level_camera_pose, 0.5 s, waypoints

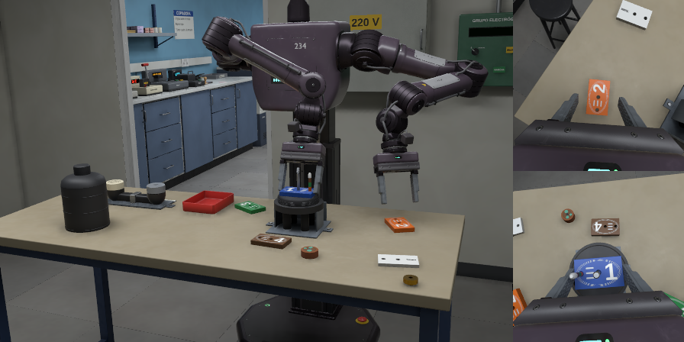R 99 391 1446, -17 89 -41, -92 0 39, 87. L 364 424 1429, 3 93 -37, -100 0 -8, 74. Base. Camera 501, -1 23 97, 100 3 0
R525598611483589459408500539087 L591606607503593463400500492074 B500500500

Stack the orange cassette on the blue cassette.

R525598611483589459408500539103
